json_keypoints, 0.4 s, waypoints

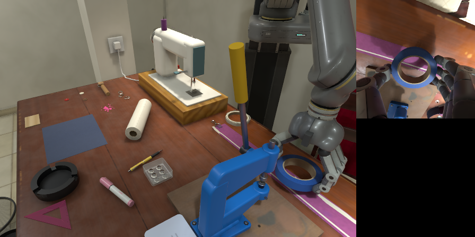R 708 60 828, 0 0 -100, 49 87 0, 106, tips 0 -70 175, 30 54 178, 0 60 178, -30 53 178. Camera 1219 -133 1293, -80 -23 -55, -25 97 -3
{"arm": {"points": [707.5, 60.3, 947.9, 676.4, 5.2, 828.0, 738.8, 114.9, 827.9], "thumb": [0.0, -69.6, 175.2], "index": [30.3, 53.7, 178.1], "middle": [0.0, 60.0, 177.9], "ring": [-30.3, 53.5, 178.1]}}

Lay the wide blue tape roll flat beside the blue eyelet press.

{"arm": {"points": [707.5, 61.0, 938.4, 679.9, 12.9, 818.4, 735.5, 109.0, 818.4], "thumb": [0.0, -65.1, 175.7], "index": [30.3, 52.8, 178.1], "middle": [0.0, 54.9, 177.8], "ring": [-30.3, 52.6, 178.1]}}
